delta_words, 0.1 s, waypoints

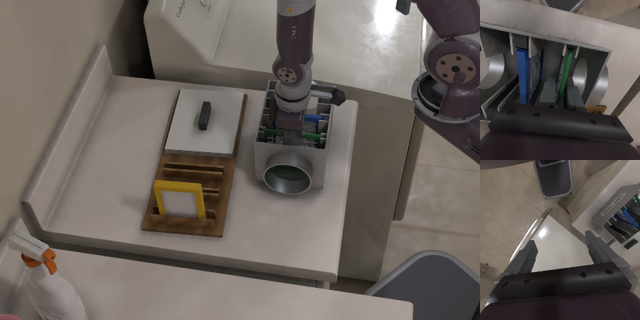R 320 849 1120, 0 100 0, -79 0 -61, 94. L 57 1078 944, 0 100 0, -19 0 -98, 20. Base. Camera 1174, -4 77 64, 100 5 0

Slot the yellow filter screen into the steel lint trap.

R right 0 tipaway 0 L left 7 up 64 near 4 tipaway 0 B500501499
